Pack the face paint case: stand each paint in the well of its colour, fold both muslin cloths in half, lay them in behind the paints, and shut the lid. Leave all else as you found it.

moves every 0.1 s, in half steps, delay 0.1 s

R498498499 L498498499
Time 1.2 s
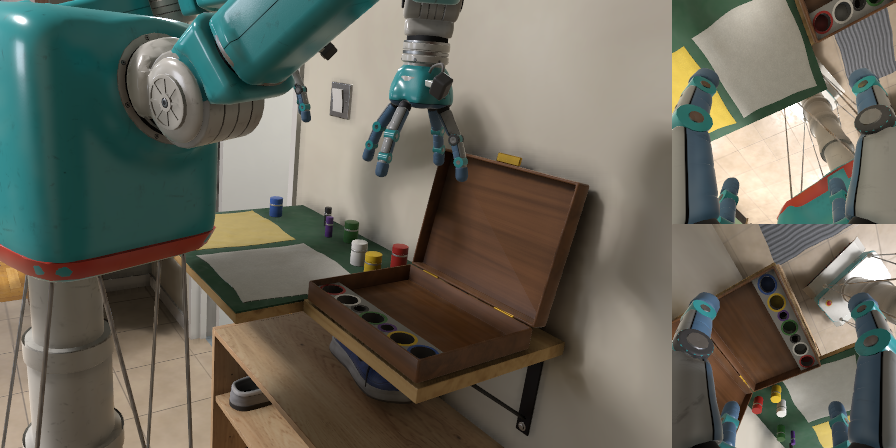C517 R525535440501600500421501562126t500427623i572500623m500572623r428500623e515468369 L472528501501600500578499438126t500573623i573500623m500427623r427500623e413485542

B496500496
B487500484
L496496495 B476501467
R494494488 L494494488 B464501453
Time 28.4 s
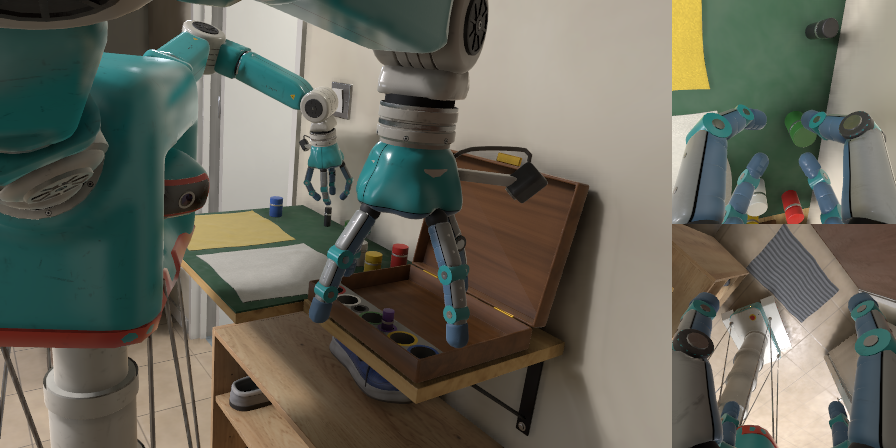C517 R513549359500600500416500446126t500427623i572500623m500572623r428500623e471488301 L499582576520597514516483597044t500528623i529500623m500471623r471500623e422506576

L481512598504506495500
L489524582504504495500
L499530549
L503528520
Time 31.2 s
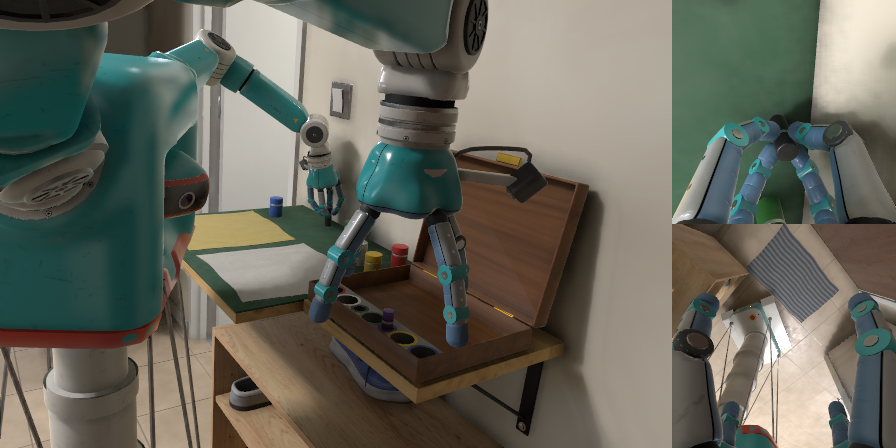C517 R514549359500600500416500446126t500427623i572500623m500572623r428500623e471488301 L499599600523596516519480596014t500514622i514500623m500487623r487500623e426511577

L497458498
L494432491
L494414481
L499418454
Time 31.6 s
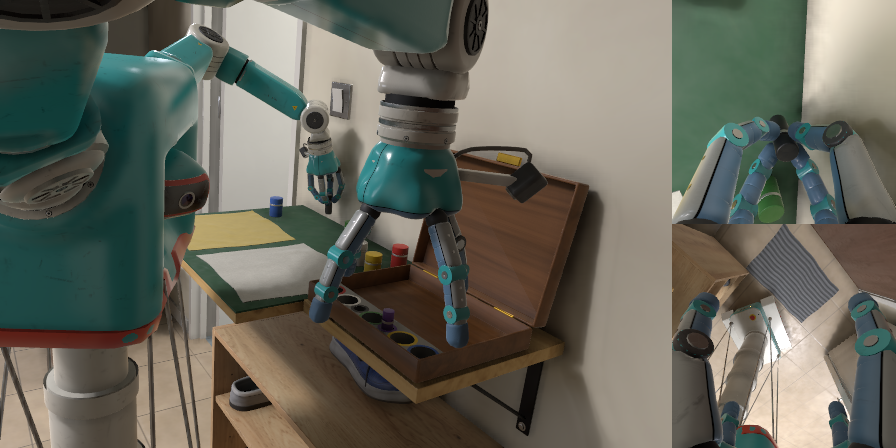C517 R514549359500600500416500446126t500427623i572500623m500572623r428500623e471488301 L499588599523596516519480596014t500514622i514500623m500487623r487500623e422508577

L506438425t500493497i489500495m501511495
L512462404499500502500i488500494m501512494r511500494
L513484395m501512494
L514494391499500502500m501512494
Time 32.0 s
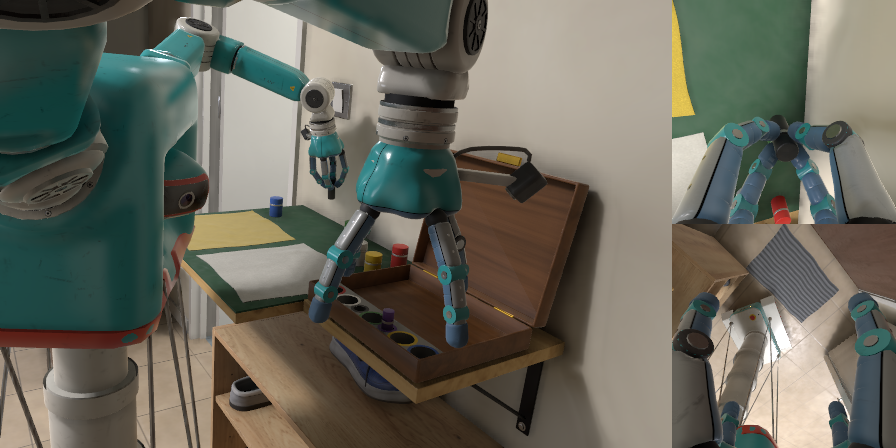C517 R513549359500600500416500446126t500427623i572500623m500572623r428500623e471488302 L500576581522596516519480596014t500514623i514500623m500487623r487500623e418504576

L514496391499500502500t500494497i489500495m501510495r509500495
L514494391499500502500m501510495
L513494390499500502500m501510495e555502496
L514494391499500502500m501510495e562500494
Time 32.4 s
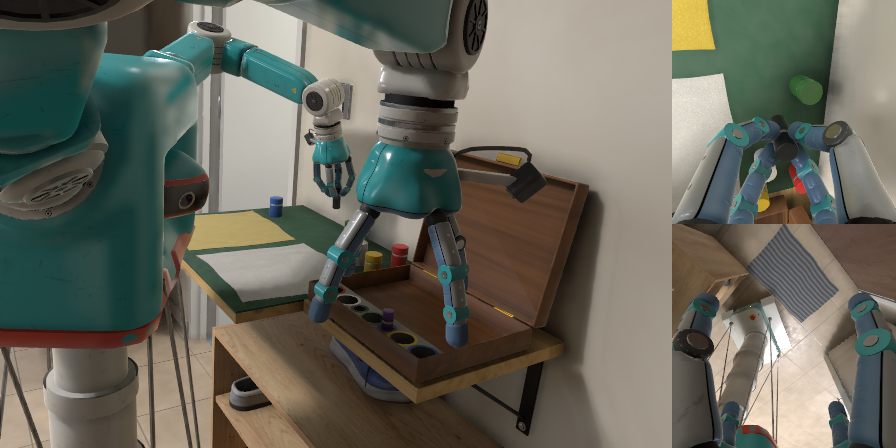C517 R513549359500600500416500446126t500427623i572500623m500572623r428500623e471488302 L503576557521596515519481596014t500514623i514500623m500487623r487500623e426506576

L514494391499500502500
L513496390
L514494391499500502500
L514494391
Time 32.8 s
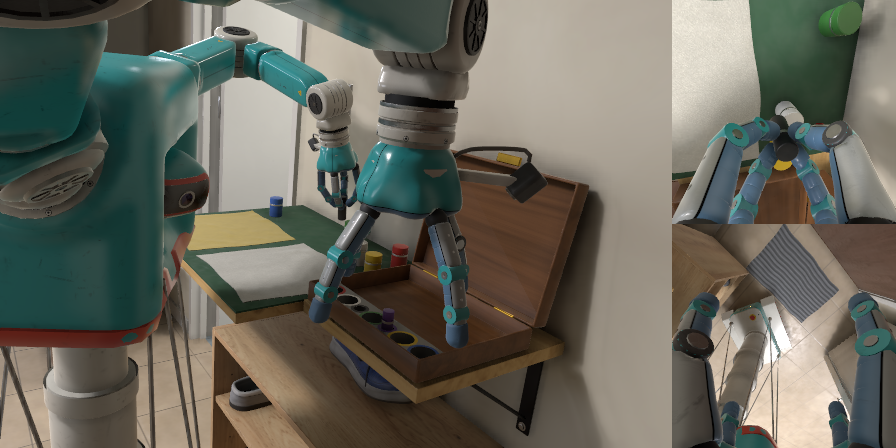C517 R513549359500600500416500446126t500427623i572500623m500572623r428500623e471488301 L506575533520597515519481596014t500514623i514500623m500487623r487500623e441507574

L513494390499500502500e595500456
L514494391500500503500
L514494391500500503500
L513494390
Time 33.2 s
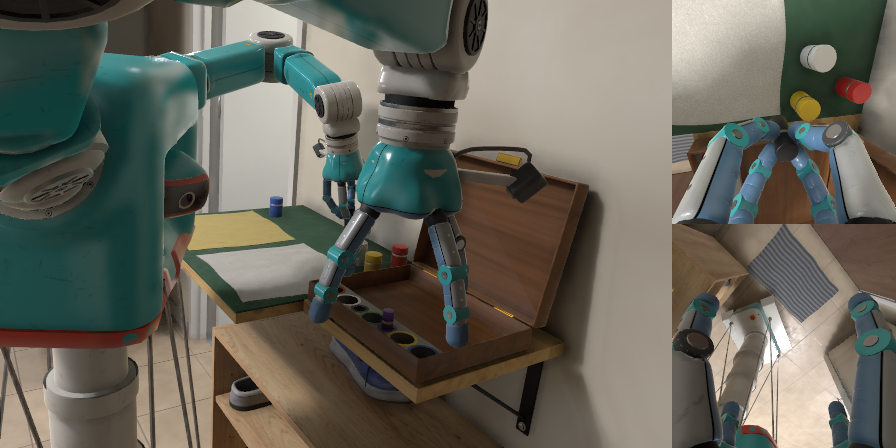C517 R513549359500600500416500446126t500427623i572500623m500572623r428500623e471488301 L509575509518597515520481596014t500514623i514500623m500487623r487500623e462507565

L513494390499500502500i489501494m501511495
L513494390i489501494m501511495r509501496
L514494391499500502500i489501494m501510495r509501496e570500413
L513500392i489501494m501511495r509501496e562500407
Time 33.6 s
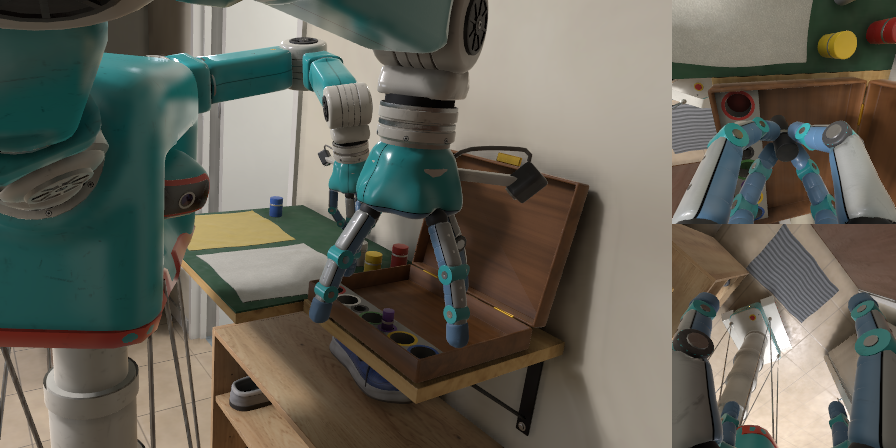C517 R514549359500600500416500446126t500427623i572500623m500572623r428500623e471488301 L512574485517597515520482596014t500514623i514500623m500487623r487500623e480509548

L512510397i489501494m501511494
L508538419i489501494m501511494r510501495
L505562446i489501494m501511494r510501495
L501562476t500493497i488501494m501512494r511501495
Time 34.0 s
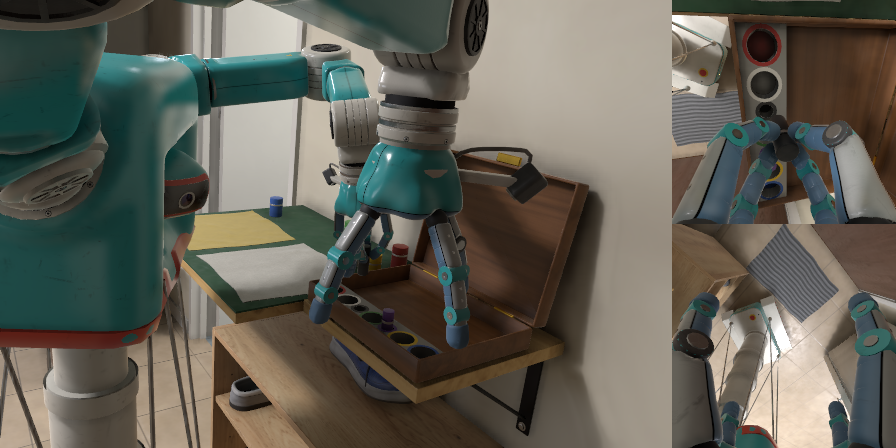C517 R514549359500600500416500446126t500427623i572500623m500572623r428500623e471488301 L515580466516598515520482596014t500514623i514500623m500487623r487500623e492512529

L499546494i487501494m501512494r511501495
L499522502t500492496i487501493m501513493r512501494
Li486501493m501513493r512501494
Li486501493m501513494r512501494
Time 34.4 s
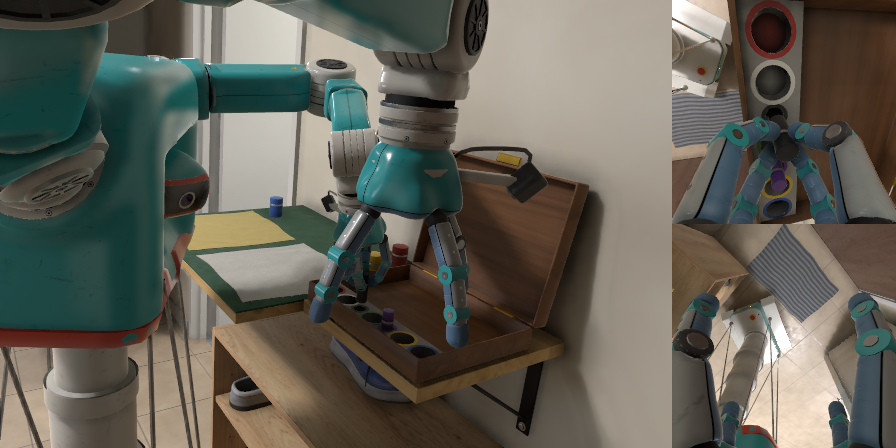C517 R514549359500600500416500446126t500427623i572500623m500572623r428500623e471488301 L515588464516598514520483596014t500514623i514500623m500487623r487500623e494519525

Li486501493m501513493r512501494
L498498499i486501493m501513493r512501494
L497502500i486501493m501513493r512501494
L497506500i486501493m502513493r512501494
L497508500i486501493m502513493r512501494
